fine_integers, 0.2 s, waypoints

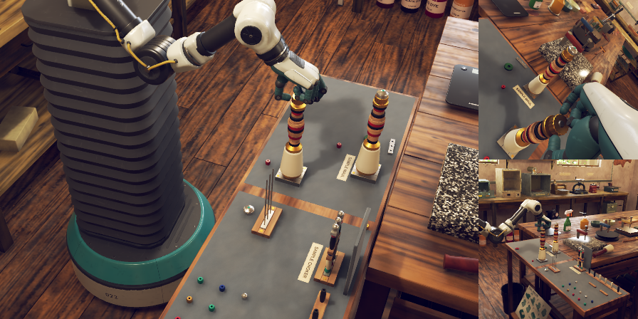R 599 -265 1090, 0 -1 -100, 98 20 -1, 20, tips 17 22 107, 17 72 108, 7 43 74, -10 40 66, -22 39 59. Base. Camera 778 -1330 1895, -21 71 -67, 96 29 1
59941,-26484,109031,19820,24303,-183,2049,1657,2219,10671,1671,7188,10790,661,4347,7389,-963,3996,6590,-2153,3888,5943,0,0,0

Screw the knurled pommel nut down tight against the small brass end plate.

60019,-26475,109070,13110,28569,-69,2044,1659,2314,10671,1672,7035,10793,662,4348,7400,-966,4028,6602,-2114,3898,5902,-19,-5,-3
